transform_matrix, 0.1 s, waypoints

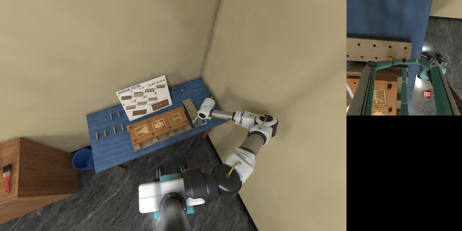R 493 -283 66, -3 12 -99, -98 19 5, 20, tips 0 -17 199, 14 8 199, -14 8 199. Base. Camera 36 -18 1235, 43 -5 -90, -13 -99 0
matrix: -0.196 -0.980 -0.025 0.493 -0.974 0.192 0.119 -0.283 -0.112 0.048 -0.993 0.066; gripper: 0.020; thumb: 0.000 -0.017 0.199; index: 0.014 0.008 0.199; middle: -0.014 0.008 0.199
base: 0.000 0.000 0.000

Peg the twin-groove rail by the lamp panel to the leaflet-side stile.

matrix: -0.191 -0.981 -0.016 0.493 -0.975 0.188 0.116 -0.283 -0.110 0.038 -0.993 0.056; middle: -0.013 0.008 0.199
